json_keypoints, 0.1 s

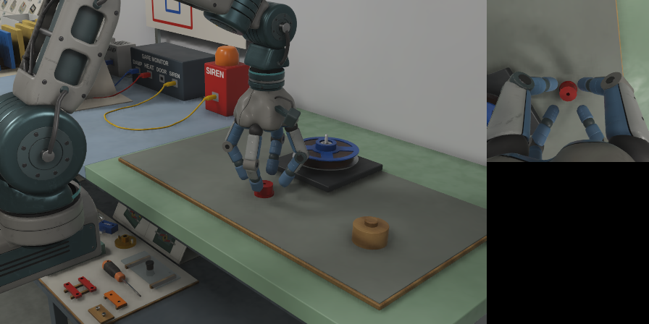R 422 -201 898, 0 0 -100, -44 90 0, 53, tips 0 -36 157, 35 0 157, 0 37 157, -36 0 157. Base. Camera -233 -875 1308, 62 69 -38, 75 -67 0
{"arm": {"points": [421.2, -201.5, 1018.5, 437.6, -234.1, 898.4, 405.7, -168.0, 898.6], "thumb": [0.0, -35.9, 157.1], "index": [35.2, 0.0, 157.3], "middle": [0.0, 36.5, 157.0], "ring": [-35.8, 0.0, 156.9]}, "base": [0.0, 0.0, 0.000]}

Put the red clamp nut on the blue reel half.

{"arm": {"points": [421.2, -201.5, 1004.4, 436.9, -232.7, 884.4, 406.4, -169.5, 884.5], "thumb": [0.0, -34.8, 157.2], "index": [33.3, 0.0, 157.3], "middle": [0.0, 34.9, 157.0], "ring": [-34.3, 0.0, 156.9]}}
